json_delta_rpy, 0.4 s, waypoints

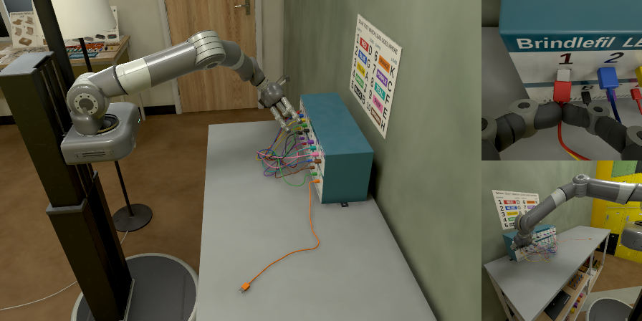R 765 319 134, 66 -15 -74, -16 -99 7, 0, tips 0 -12 159, 30 110 169, 0 8 161, -30 109 169. Base. Camera 477 -1133 893, 3 83 -55, 100 -7 -5

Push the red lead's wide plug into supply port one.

{"arm": {"position": {"x": 0.2, "y": -1.9, "z": 5.6}, "rotation": {"roll": -0.4, "pitch": -6.1, "yaw": 1.8}, "thumb": {"thumb_x": 0.0, "thumb_y": 3.6, "thumb_z": -2.5}, "index": {"index_x": 0.0, "index_y": -0.8, "index_z": 0.4}, "middle": {"middle_x": 0.0, "middle_y": -5.5, "middle_z": -3.0}, "ring": {"ring_x": 0.0, "ring_y": -0.2, "ring_z": 0.2}}}
